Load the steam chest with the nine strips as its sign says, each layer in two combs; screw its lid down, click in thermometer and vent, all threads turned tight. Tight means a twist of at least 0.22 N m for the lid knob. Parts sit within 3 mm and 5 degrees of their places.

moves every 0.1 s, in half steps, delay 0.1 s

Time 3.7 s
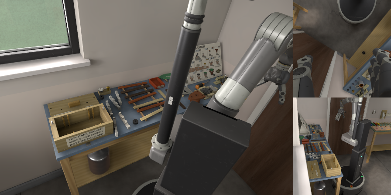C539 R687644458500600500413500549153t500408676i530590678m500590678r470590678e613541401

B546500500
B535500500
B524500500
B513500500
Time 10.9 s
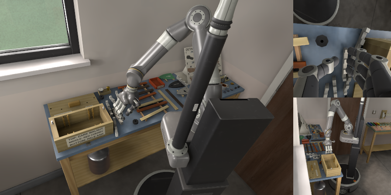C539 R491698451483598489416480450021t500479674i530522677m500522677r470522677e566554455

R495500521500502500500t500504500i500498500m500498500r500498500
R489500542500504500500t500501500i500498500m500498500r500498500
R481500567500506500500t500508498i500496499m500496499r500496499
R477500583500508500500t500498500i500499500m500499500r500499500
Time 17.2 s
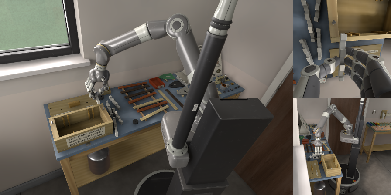C539 R444679467480598491412478458009t500483675i530515678m500515678r470515678e545567460

R449502400498494501500
R450502400499496503500
R450502400501496502500
R452502403501494502500
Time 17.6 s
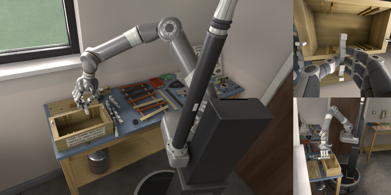C539 R432680445480597490413477455009t500483675i530515678m500515678r470515678e535568453

R451504406
R454506411498496501500
R466510429498496501500
R478514455
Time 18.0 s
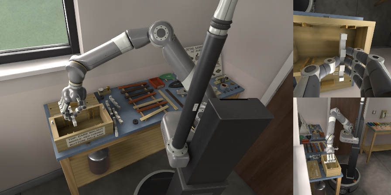C539 R422681424480597489415477452009t500483675i530515678m500515678r470515678e524572444

R490510481
R497502495
hold
R502498499
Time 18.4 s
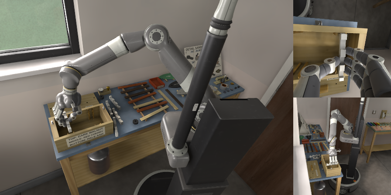C539 R418683418480597489415477452009t500483675i530515678m500515678r470515678e521574441

R501500497501498502500
hold
R501502502500500500500
R500508504
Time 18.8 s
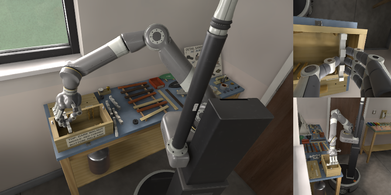C539 R419683418479597489416476451009t500483675i530515678m500515678r470515678e521574441

R499514503
R500516500
R502512499
R502506499
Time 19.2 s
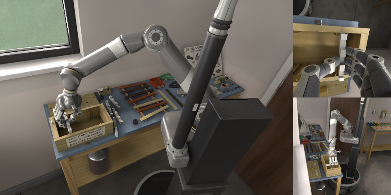C539 R418685418480597489416477451009t500483675i530515678m500515678r470515678e520575442

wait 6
R500498500
hold
hold
hold
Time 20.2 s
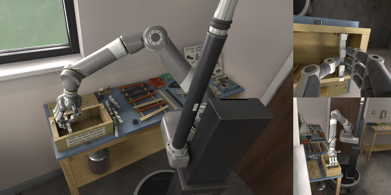C539 R418686418479597489416477451009t500483675i530515678m500515678r470515678e520575442

R502518499
R502540499
R500554500
R500556500
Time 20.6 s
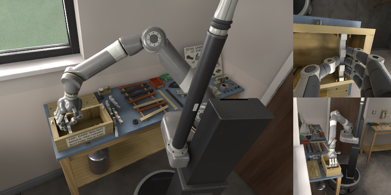C539 R419692418480597489416477451009t500483675i530516678m500515678r470515678e519577442

R500554500
R500550500
R501538502
R503526501
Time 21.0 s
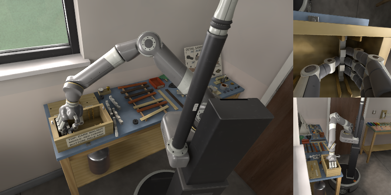C539 R418703418480597489416477451009t500483675i530516678m500515678r470515678e515583443

R502512499
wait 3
Rt500506498i500497499m500497499r500497499
Rt500499500i500499500m500499500r500499500
Rt500498500i500502500m500502500r500502500
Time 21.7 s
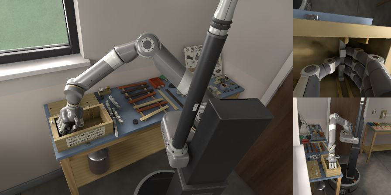C539 R419706418479597489416477451011t500482675i530516678m500515678r470516678e514584443

Rt500497500i500503500m500503500r500503500
hold
hold
hold
Rt500498500
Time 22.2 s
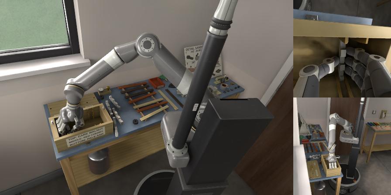C539 R419706418480597489416477451015t500480675i530519678m500518678r470519678e514584443

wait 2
R500476500
R500452500
R500436500i500501500m500501500r500501500
R503432501t500499501
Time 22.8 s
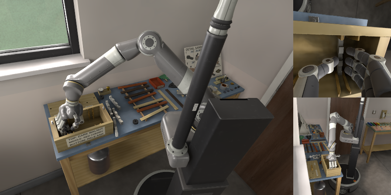C539 R419699418479597489416476451016t500479675i530519678m500518678r470519678e515581443

R501426502m500502500
R501426502499502498500m500501500r500501500
R502434512498510496500
R505444527497520495500
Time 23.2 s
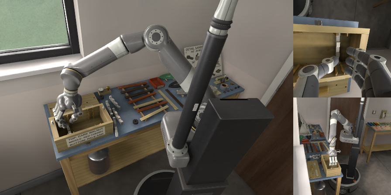C539 R419681419480597489414477454019t500478676i530520678m500520678r470520678e522573441

R509466538496528493500
R511490546496534493500
R511502551498538492500e503502510
R510506549497538490500e501506511
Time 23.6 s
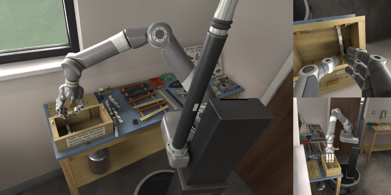C539 R421677427482598491406480474019t500478676i530520678m500520678r470520678e524571441

R512508548495536491500e498504505
R512510548498536492500e499502503
R510508549499538494500
R512508548498538492500
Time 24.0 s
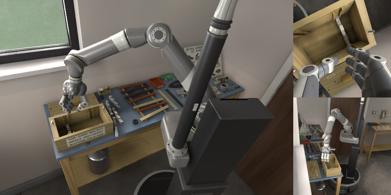C539 R423679438486599493401486502019t500478676i530520678m500520678r470520678e524571443

R512510548498536492500
R512510548499536494500
R512510548499538494500
R512510548501538493500
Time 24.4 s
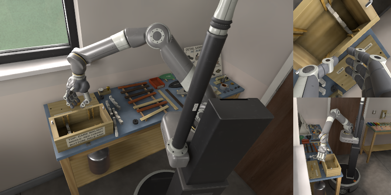C539 R426681449489599495405491530019t500478676i530520678m500520678r470520678e524573444

R512510548501536493500
R510510549502536495500
R513510550502538495500
R512508548500538496500
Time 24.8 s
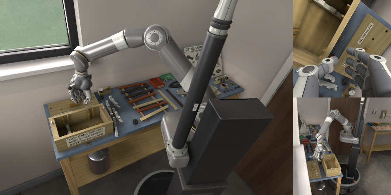C539 R429684460493600497417496556019t500478676i530520678m500520678r470520678e522574445

R511508546500536496500
R513510545502536495500
R514510543503538494500
R516510542503538494500
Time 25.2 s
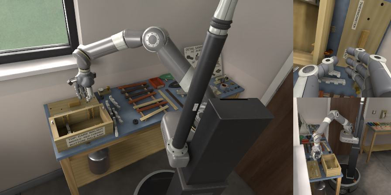C539 R432686471497600500440499580019t500478676i530520678m500520678r470520678e521577446

R517508541503536496500
R518510538503536496500
R521510534503538496500
R520510532504538495500
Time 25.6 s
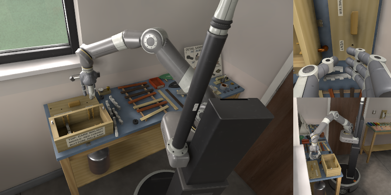C539 R435688479500600501461499592019t500478676i530520678m500520678r470520678e520578447

R522508532505536497500
R523510531505536497500
R524508528505538497500
R524510523504538495500
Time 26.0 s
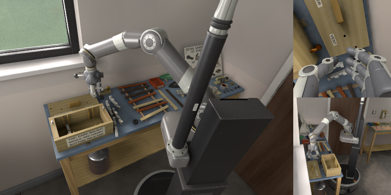C539 R440690486504600504489496599019t500478676i530520678m500520678r470520678e520579447

R526510522505536497500
R528510522505536497500
R530508518505538497500
R533510514505538497500
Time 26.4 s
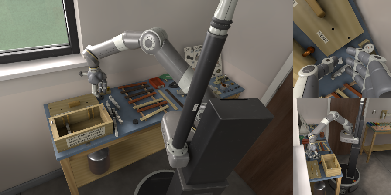C539 R446692491507600506517493598019t500478676i530520678m500520678r470520678e519579446

R533510511508536498500
R534510509508536498500
R535508506508536498500
R539508504508538498500
